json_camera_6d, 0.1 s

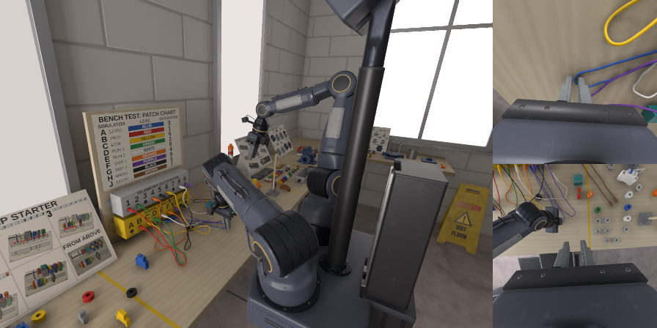R 24 -36 1105, -26 87 42, 50 -25 83, 21. L -93 300 1175, 10 88 46, -76 -23 61, 12. Base. Camera 679, 4 -95 -32
{"right": {"position": [0.024, -0.036, 1.105], "rotation": [-0.825, -0.428, 0.370, 0.503, -0.255, 0.826], "gripper": 0.021}, "left": {"position": [-0.093, 0.300, 1.175], "rotation": [-0.642, 0.409, -0.648, -0.760, -0.233, 0.607], "gripper": 0.012}, "base": [0.000, 0.000, 0.000]}

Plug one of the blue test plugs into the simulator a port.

{"right": {"position": [0.024, -0.036, 1.105], "rotation": [-0.825, -0.427, 0.370, 0.503, -0.255, 0.826], "gripper": 0.021}, "left": {"position": [-0.093, 0.302, 1.177], "rotation": [-0.643, 0.411, -0.647, -0.760, -0.234, 0.606], "gripper": 0.012}, "base": [0.000, 0.000, 0.000]}
